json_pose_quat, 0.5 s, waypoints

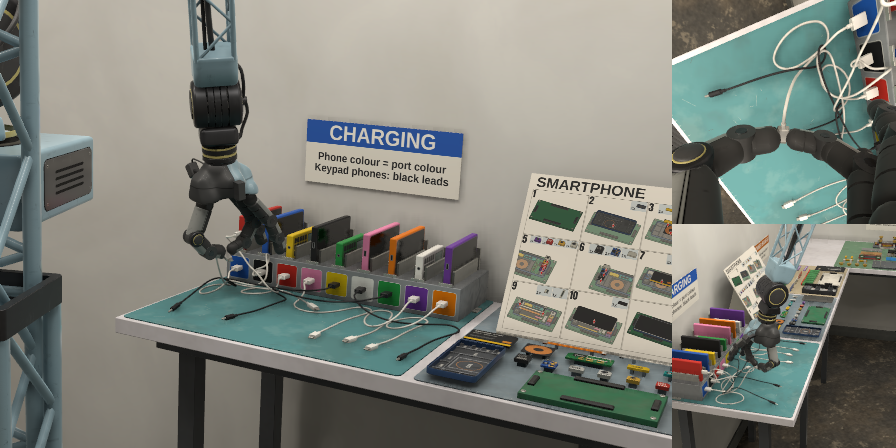R 671 -176 100, 19 -5 -98, 70 -70 17, 5, tips 0 -16 158, 30 95 176, 0 12 161, -30 95 176. Camera -938 -542 495, 97 10 -20, 12 -99 5
{"arm": {"position": [0.671, -0.176, 0.100], "rotation": [0.058, 0.918, 0.385, 0.079], "gripper": 0.005, "thumb": [0.000, -0.016, 0.158], "index": [0.030, 0.095, 0.176], "middle": [0.000, 0.012, 0.161], "ring": [-0.030, 0.095, 0.176]}}

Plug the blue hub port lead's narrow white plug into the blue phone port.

{"arm": {"position": [0.704, -0.184, 0.112], "rotation": [0.106, 0.740, 0.588, 0.310], "gripper": 0.000, "thumb": [0.000, -0.003, 0.150], "middle": [0.000, -0.009, 0.148], "ring": [-0.030, 0.094, 0.177]}}
